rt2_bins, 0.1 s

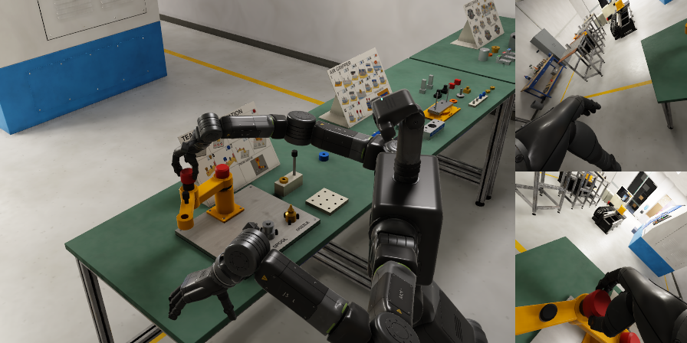R 690 -179 282, 0 0 -100, 94 -35 0, 43, tips 15 15 124, 24 72 125, 6 74 125, -10 43 56, -22 42 51. L 402 479 382, 0 0 -100, -100 1 0, 96, tips 15 12 123, 21 -106 124, 4 -106 125, -13 -107 122, -28 -104 102. Base. Camera 83 1227 1234, 21 -82 -53, -97 -23 -3

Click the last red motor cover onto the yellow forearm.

0 129 128 127 128 128 128 180 129 128 128 128 128 128 128 128 128 128 128 128 128 128 128 128 128 128 128 128 128 0 128 128 128 128 128 128 128 128 128 128 128 128 128 128 128 128 128 128
